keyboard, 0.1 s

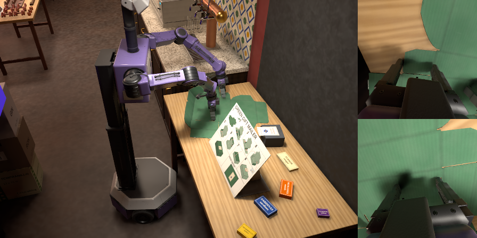R 194 1262 1630, 14 99 -1, -11 0 -99, 94. L 288 1258 1863, 20 97 -14, -13 -12 -98, 77. Base. Camera 1279, -2 62 78, 100 3 0

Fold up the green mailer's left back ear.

L> f1 s2 x1
